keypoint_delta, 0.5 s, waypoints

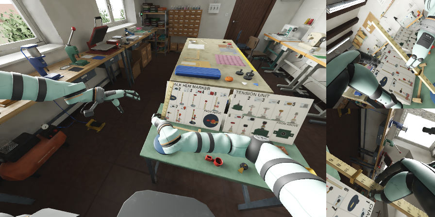R -6 430 374, 33 47 82, -90 -9 42, 15, tips 14 25 105, 17 53 106, 3 53 105. L -155 338 373, 44 88 17, -79 47 -38, 81, tips 13 10 103, 18 -89 104, 3 -89 105. Base. Camera 667, 0 70 72, 100 1 0

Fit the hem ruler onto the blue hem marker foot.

R493531482480473522505480506t500514496i500493498m500494498 L510503501494500506498503501
